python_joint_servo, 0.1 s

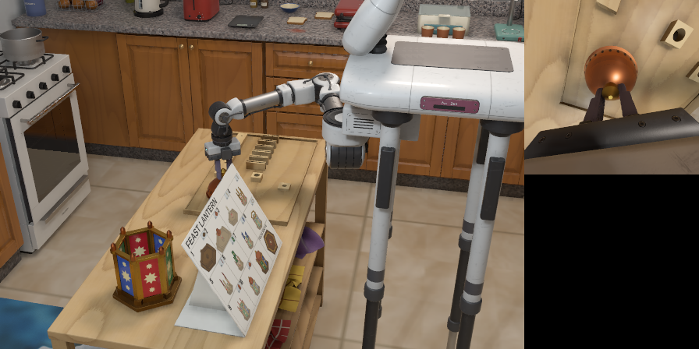R joints 78 97 -94 114 -85 84 90, 660 -160 92, 0 0 -100, -81 -59 0, 25. Torso joints 670. Base. Camera 53 1685 1181, 22 -84 -49, -97 -24 -2
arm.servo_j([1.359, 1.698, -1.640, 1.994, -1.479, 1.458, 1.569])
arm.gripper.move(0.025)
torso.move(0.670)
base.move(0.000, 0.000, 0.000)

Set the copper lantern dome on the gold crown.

arm.servo_j([1.361, 1.707, -1.626, 1.994, -1.466, 1.465, 1.567])
arm.gripper.move(0.000)
